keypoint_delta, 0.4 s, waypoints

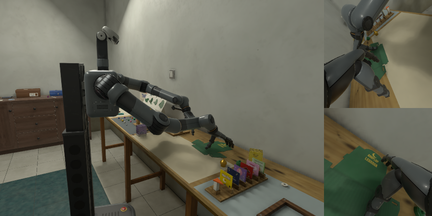R 365 505 1136, 0 100 -1, 94 0 33, 96, tips 17 -37 106, 32 130 106, 6 130 108, -20 131 104. L 199 439 1272, 0 100 1, -55 -1 84, 60, tips 17 5 124, 28 -98 125, 6 -44 75, -13 -40 67. Base. Camera 518, 0 21 98, 100 -2 0

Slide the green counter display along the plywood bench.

R530515490499501507505500487t500500500i499499501m500501500r500500500 L500500500497500504502500496t500500500i500500500m500500500r500500500 B500500500
